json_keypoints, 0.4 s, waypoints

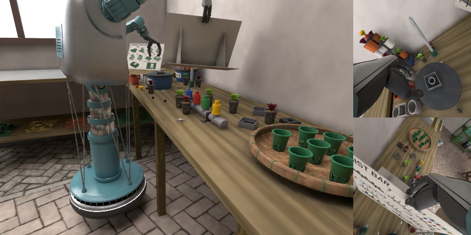R 517 -276 1186, 25 39 -88, -48 -74 -47, 0, tips 16 39 124, 28 50 125, 3 51 125. L 450 147 992, 0 0 -100, -100 2 0, 49, tips 15 -15 125, 23 -79 125, 6 -79 126. Base. Camera -320 -1167 1078, 56 76 -34, 81 -59 1
{"right": {"points": [486.4, -323.1, 1291.6, 521.6, -268.3, 1190.3, 512.0, -283.2, 1181.0], "thumb": [15.6, 38.5, 123.9], "index": [27.7, 49.8, 125.1], "middle": [3.3, 50.7, 124.6]}, "left": {"points": [450.1, 147.1, 1111.8, 415.7, 147.9, 991.7, 485.1, 146.6, 991.9], "thumb": [15.2, -14.6, 124.7], "index": [23.4, -78.9, 125.5], "middle": [6.4, -79.2, 125.5]}, "base": [0.0, 0.0, 0.000]}

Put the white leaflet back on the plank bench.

{"right": {"points": [503.0, -329.2, 1293.1, 521.3, -268.5, 1190.7, 516.4, -285.7, 1181.7], "thumb": [19.0, 70.3, 107.6], "index": [19.5, 35.5, 118.2], "middle": [4.4, 35.6, 115.4]}, "left": {"points": [450.2, 147.2, 1111.7, 415.4, 147.9, 991.6, 485.5, 146.7, 991.8], "thumb": [15.5, -13.7, 124.9], "middle": [6.4, -79.1, 125.5]}}
